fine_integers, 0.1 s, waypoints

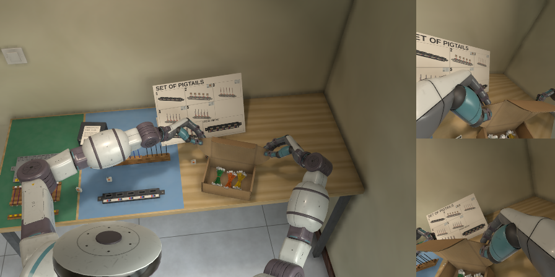R 922 -264 983, -9 82 -57, 99 11 0, 2, tips 22 44 153, 30 69 155, 6 66 155. L 889 32 983, 8 -81 -58, -99 -10 0, 7, tips 22 -42 153, 30 -68 155, 6 -71 154. Base. Camera -200 -341 2403, 60 19 -78, 31 -95 1
92179,-26369,98312,-15337,-17134,-8037,240,2194,4445,15322,3024,6876,15474,607,6575,15466,88947,3213,98312,17454,-15726,8967,732,2187,-4179,15276,2994,-6828,15475,622,-7072,15421,0,0,0

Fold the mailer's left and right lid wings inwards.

92166,-26396,98360,-15399,-17120,-8065,0,2177,4536,15305,3023,6527,15466,610,6481,15439,88935,3231,98348,17382,-15822,8892,283,2133,-4320,15275,2997,-6483,15470,622,-6797,15418,56,-56,-2
